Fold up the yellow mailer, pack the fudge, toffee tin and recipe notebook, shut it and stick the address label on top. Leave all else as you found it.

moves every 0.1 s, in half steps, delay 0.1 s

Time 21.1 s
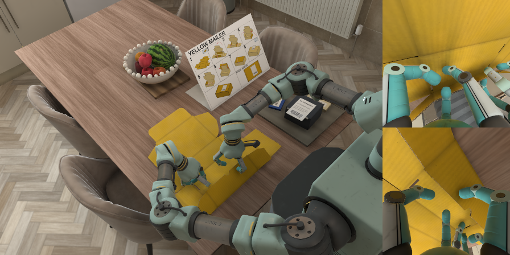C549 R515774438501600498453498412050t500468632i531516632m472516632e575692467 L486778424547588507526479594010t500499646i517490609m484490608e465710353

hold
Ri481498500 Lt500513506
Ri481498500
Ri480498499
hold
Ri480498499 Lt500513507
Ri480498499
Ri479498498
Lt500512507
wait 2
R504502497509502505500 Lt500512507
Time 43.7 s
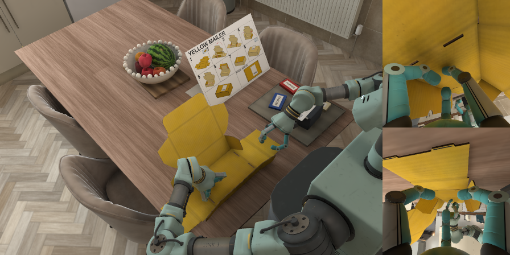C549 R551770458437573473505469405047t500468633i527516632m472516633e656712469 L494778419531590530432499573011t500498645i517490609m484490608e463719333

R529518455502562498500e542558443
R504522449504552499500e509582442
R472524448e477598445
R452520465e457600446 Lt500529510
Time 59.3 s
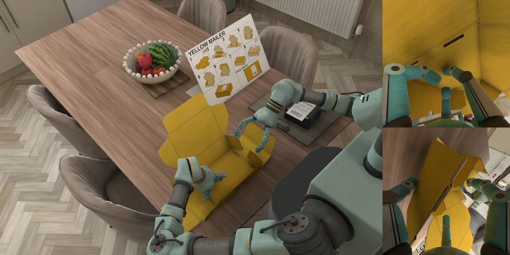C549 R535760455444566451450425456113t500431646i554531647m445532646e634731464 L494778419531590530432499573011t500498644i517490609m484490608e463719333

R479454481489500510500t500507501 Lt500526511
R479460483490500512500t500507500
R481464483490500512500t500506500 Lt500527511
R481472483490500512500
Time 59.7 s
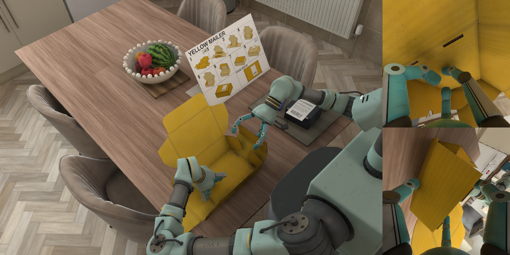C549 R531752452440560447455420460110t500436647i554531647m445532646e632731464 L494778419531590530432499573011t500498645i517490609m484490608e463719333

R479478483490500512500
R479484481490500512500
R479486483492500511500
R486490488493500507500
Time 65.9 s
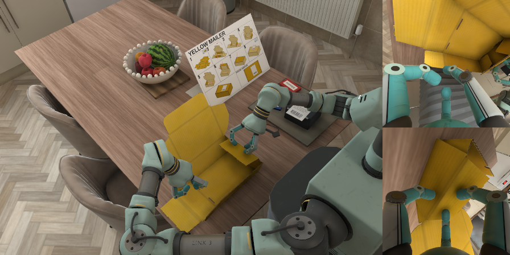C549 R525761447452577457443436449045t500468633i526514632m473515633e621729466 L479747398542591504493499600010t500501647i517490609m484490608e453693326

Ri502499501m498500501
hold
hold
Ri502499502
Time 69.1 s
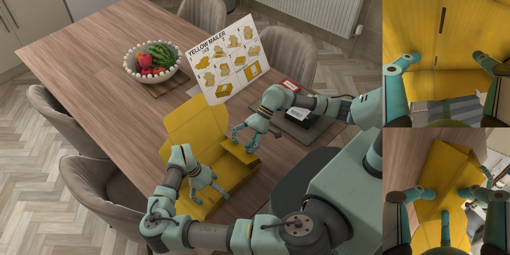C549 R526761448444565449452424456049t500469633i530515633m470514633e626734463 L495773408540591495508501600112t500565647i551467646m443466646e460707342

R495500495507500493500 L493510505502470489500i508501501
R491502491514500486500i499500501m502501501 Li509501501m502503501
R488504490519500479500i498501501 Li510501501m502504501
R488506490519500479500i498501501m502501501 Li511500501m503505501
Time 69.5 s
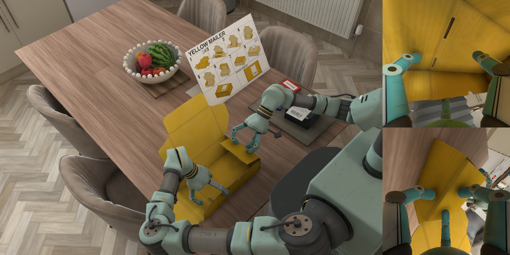C549 R525761448446569451449428453048t500469633i530514632m472515632e625733463 L493773409543590502493501600112t500565647i551468646m443465646e460709339

R490508489514500484500i498501501 Li512500501
Ri498501501 Li513500501m503506501
Ri497501502 L502514498i513500500
R495510493502500498500m500502502 Li514500500m502507501
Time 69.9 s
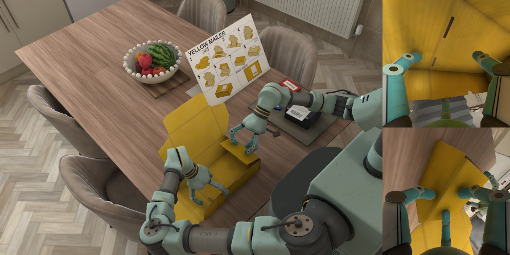C549 R525761447452576457444436448047t500468633i529515632m473515632e621729466 L493772410542591502493501600112t500565647i552468647m444465647e460709339

Ri497501502 Li515500499m502507500
Ri498501502
Ri498501502 Li516500498m502508500
hold
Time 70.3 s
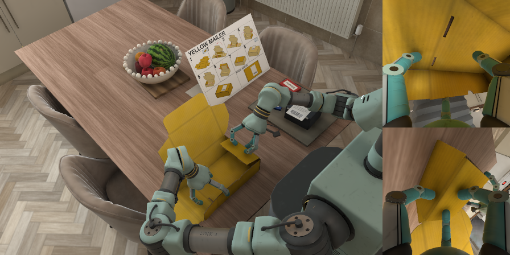C549 R525761447452577457443436448047t500468633i527516632m473515632e621729466 L493772410542591502493501600111t500565647i552468647m444466646e460709339

Rm499502502 Li517499498
Li518499498m501508501
Rm499502503
Li519499498
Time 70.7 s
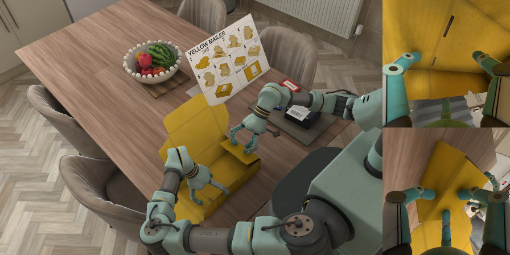C549 R525761447452577457443436448046t500468633i527517632m473516632e621729466 L494772410542591502493502600112t500565647i553468647m444467647e460709340

R493508491i500499503 Li519499497m502508500
Rm498502503 Li520499497
R490510489 Li520498497
Li520498497
Li520498497
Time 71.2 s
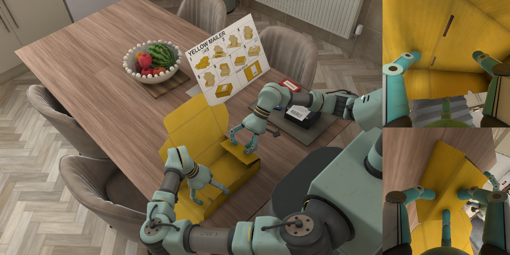C549 R525761447452577457443436448046t500468633i526516632m473516632e621729466 L494772410542591502493502600112t500565647i554468647m445468646e460709340

R493510491i501500503 Li521498496
Rm497502503 Lm501508500
Ri501501503
Ri502501503 Li522498496
hold
Rm497503503 Lm501507501
R490510489 Li522497496
Ri503502503 Li523497496
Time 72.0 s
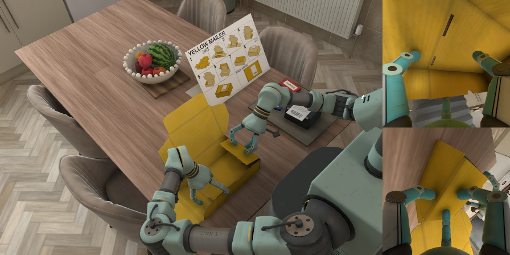C549 R525761447452577457443436448046t500468633i526515632m473516632e621729466 L494772410542591502493502600112t500565647i554468647m444468646e460709340

Rm496502503 Lm501507501
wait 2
R490510489i504503504 Li523497495
R488510488 Lm502506500
Ri504504504m495502503 Li524497495
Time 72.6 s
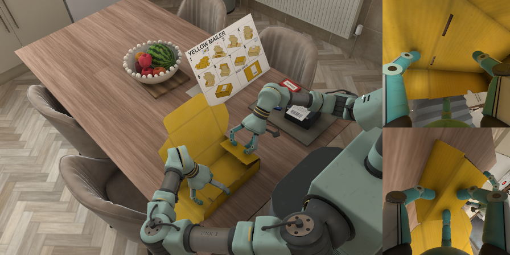C549 R525761447452577457443436448046t500468633i526514632m473516633e620729466 L494772410543590502493502600113t500565647i555468647m443469647e460709340

hold
Rm496501502 Lm502504500
Ri505502503 Li521498496
hold
R494510491m496500502 Lm502503500
Li520498496
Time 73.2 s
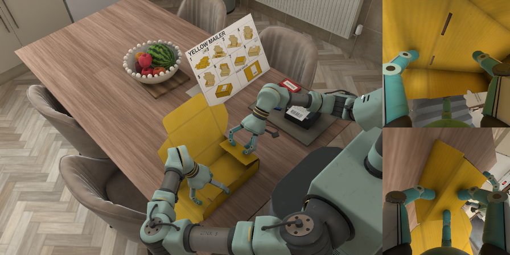C549 R524761446452577457443436448047t500468633i526516632m472517633e620729466 L494772410542591502492502600114t500565647i558467646m444469647e460709340

Ri506502503 L497516494503502493500i520499497m502502500
L498508490503514495500
Rm496499502 L500494486504528497500i519499497
L499468484504534497500m501501500
Ri505500503m497498502 L497444480505530495500i513499497m499498500
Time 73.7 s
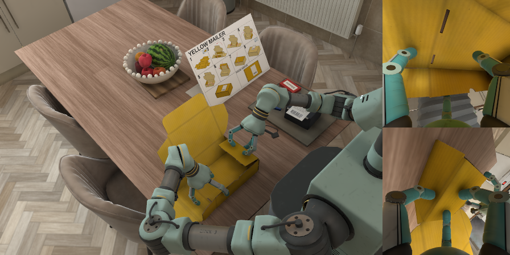C549 R523761446452577457443436448050t500468633i529518633m472518633e620730465 L494771409542591497502502600118t500565647i567467646m445471647e460708341

Ri501498502m499498501 L474430466511514490500i494500501m499497500
Rt500502499i495495498m504496498 L445434444514498486500i484501503
Rt500503499i493494497m506496498 L417448424517488479500i483501503m499498500
L406460416519486477500i489501501
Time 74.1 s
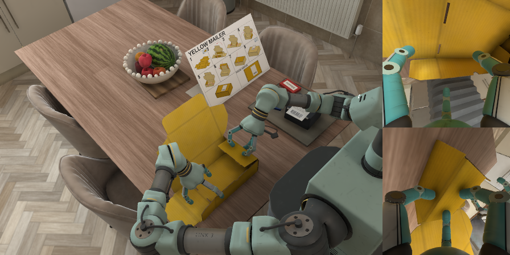C549 R523762446452577457443436448049t500469633i529519634m472517633e620730465 L488761402546589500509496600118t500565647i564467646m445468647e456702335

L399470415520484475500i494501500
Rt500502499m503498499 L401474422520482473500
Ri499498500m501498500 L407484452519474465500
Rt500501500i500499500m500499500 L418496491516468457500
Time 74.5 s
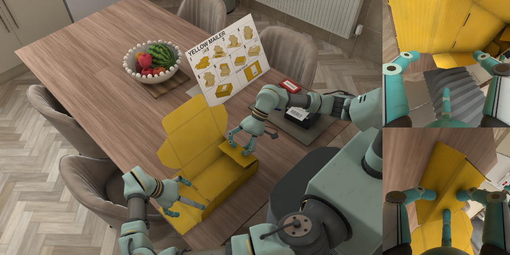C549 R523762446453577457443436448041t500470632i524515631m476515631e620730465 L471755389559579515497483599113t500565647i556468646m444468647e454699314

Ri501499501m499499501 L434510529513462451500
Rt500500501i502500501m498500501 L446518555510462448500
L454522568508460448500
Rt500499500 L459522571506460450500
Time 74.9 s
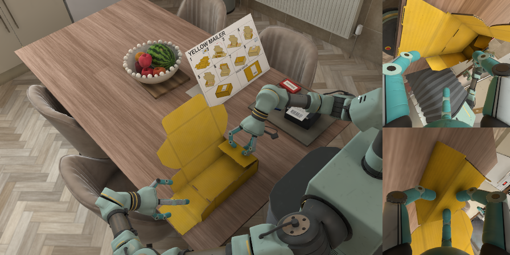C549 R523762446453577457443436448041t500470632i524515631m476515631e620730465 L459757394574557535470480593113t500565647i556468646m444468647e456704315

Ri502500501m497500501 L471522571505462455500
L483522570506468459500
Rt500499500i504501502m496501502 L508520566504476471500
Rm495501502 L534516563501486484500
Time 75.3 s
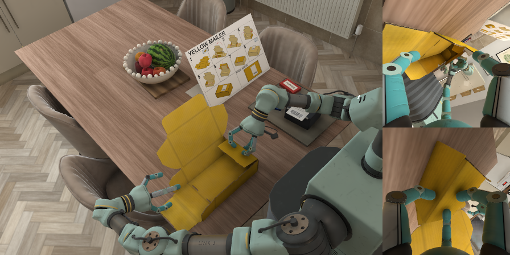C549 R523762446453577457443436448042t500469632i524515631m476515631e620730465 L454760407577534553447489584113t500565647i556468646m444468647e460713333

Ri505501503m495501503 L556512558
Rm494501503 L565512555
Ri505500503 L562514545505500505500
Ri505500503m495500503 L552518532509500509500
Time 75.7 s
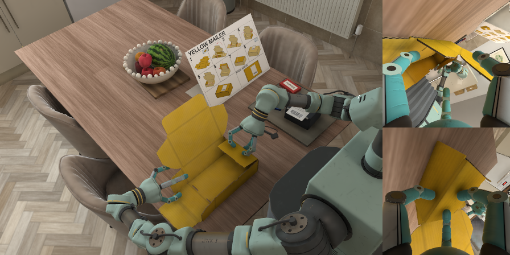C549 R523762446453577457443436448046t500468632i526516632m474516632e620730465 L463763417577531556443491582113t500565647i556468646m444468647e463718338

Ri505500502 L535520515514500512500
Ri506500502 L520522501516500512500
R500502498495500505500 L511518492514500512500
R502502502490500512500 L511516492511502508500i506500500
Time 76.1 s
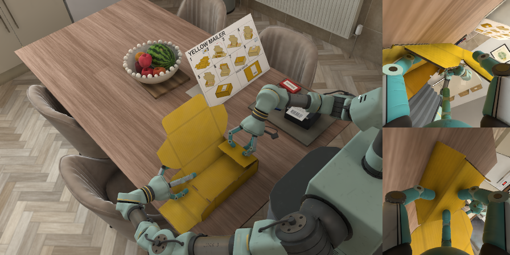C549 R523762446453577457443436448048t500468632i528516633m472516633e620730465 L468766420575531559444481581109t500565647i549468647m444468647e465721335

R503500506481500521500i503499502 L513512492518504509500i510499499
R505498507474502528500 L518508487527506514500i513498499
R503496508477502524500i500499501 L522508482535506519500i516497498
R503496504486502516500t500501501i499499500m499499500 L523508480540508522500i518497498
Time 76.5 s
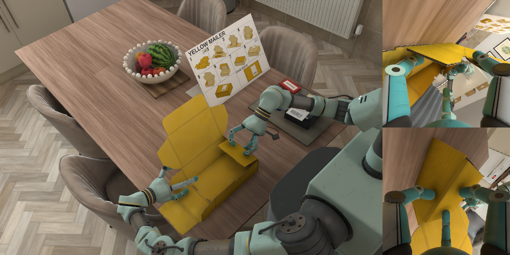C549 R523761446444565449452424456052t500468632i531517635m470516634e624734463 L469766418574532560448469580107t500565647i545469648m444468647e465722331

Ri498498499m500499499 L523510478542510524500i520497497
Ri497498499m501499499 L523512478542510524500i522496497
Ri497498498m502500499 L520514483533508519500i523496496
Ri497499498m502500499 Li525496495
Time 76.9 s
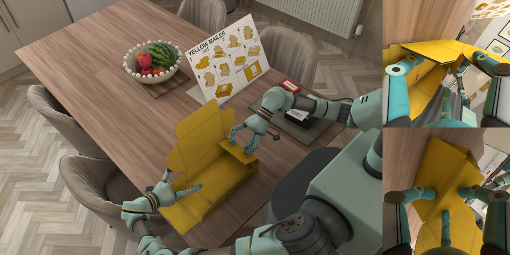C549 R524761446440561447455420459050t500468633i530516634m470515634e626736461 L471765415572529563459445573108t500565647i546469648m444468647e465725323

Ri497499498m502500499 Li526496494
Ri497499499 Li527495494
Li528493493
Ri499500500m501500500 Li529492492
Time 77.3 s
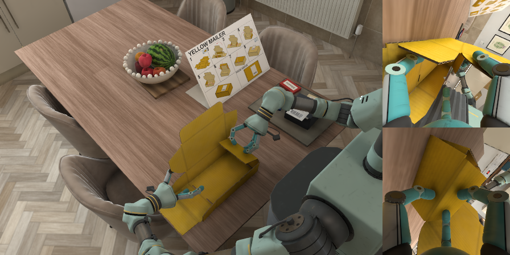C549 R524761446440561447455420459047t500468633i527515632m472516633e626736461 L472765414572529564461441571108t500565647i549471648m444468647e466725321

R497502496507500491500 Lt500499500i530491491
R493504495517500481500i500501501m501500500 Li530491491
R491506493526498472500i501501501m501499500 Li531490490
R489508492529498467500t500500501m501499500
R489510492529500465500 Li531490489
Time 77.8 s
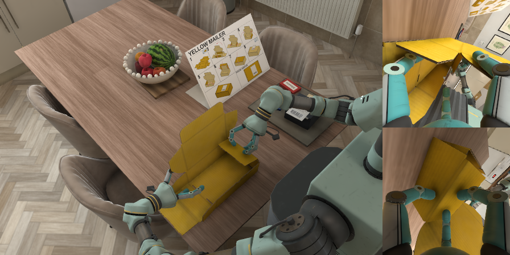C549 R523762446446569452449428453046t500469633i526515632m473516632e623733463 L473765414572529564461441571109t500564647i551471648m444468647e466725321

R487510492529500465500 Li532489489
R487512492531500467500
R486510490531500467500i501500501 Li532489488
R489508494524500474500t500501501 Li533489488
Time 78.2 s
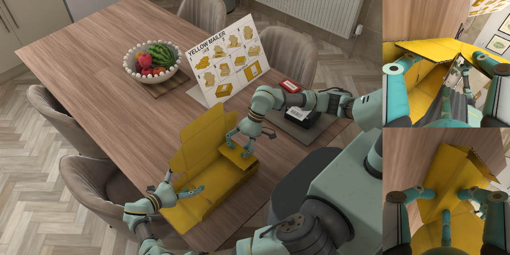C549 R522763445462586466436449442046t500467634i527516632m474515632e613725468 L473765414572528564461441570110t500564647i552470648m444468647e466725321

R493506495i502500501
Rm499500501 Li533488487
Rt500503500m499501501 Lt500501500i534488487
hold
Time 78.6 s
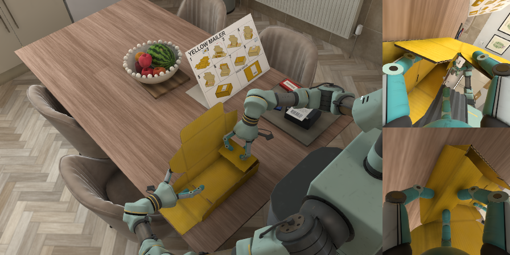C549 R521764445472593475431463438047t500466635i527516632m474515632e606721469 L473765414572528564461441570111t500564647i553470648m444468647e466725321

Rt500503500 Li534488486
R495504497505500493500t500503500m498500501 Li534487486
R495508495514500484500 Li535487486
R493510495521500477500t500503500 Li535487486
